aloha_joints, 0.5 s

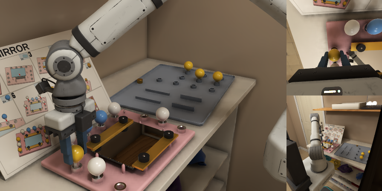R joints -45 50 77 0 52 40, 519 458 66, 0 0 -100, 8 -100 0, 37. Torso joints 510. Base. Camera 59 841 475, 52 -74 -41, -82 -58 0
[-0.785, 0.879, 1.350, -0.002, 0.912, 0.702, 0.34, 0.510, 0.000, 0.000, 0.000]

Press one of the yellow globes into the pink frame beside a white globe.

[-0.784, 0.899, 1.348, -0.001, 0.896, 0.702, 0.25, 0.510, 0.000, 0.000, 0.000]
